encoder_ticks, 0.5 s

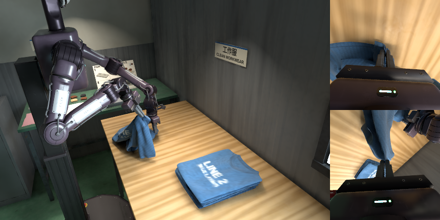R joints -28 21 -12 141 -15 -83 86, 362 -170 292, 46 0 -89, 64 69 33, 3. L joints 54 3 -93 48 -57 -26 -46, 487 10 56, 8 0 -100, 10 -100 0, 5. Torso joints 945. Base. Camera 98 -1240 842, 31 84 -44, 92 -38 -6
1731,2287,1913,3656,1873,1101,3021,3,2666,2086,989,2599,1394,1755,1527,5,945,0,0,2048

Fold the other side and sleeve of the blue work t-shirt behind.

1826,2358,1920,3671,1861,1142,3014,1,2693,2154,999,2725,1413,1683,1589,3,945,0,0,2048
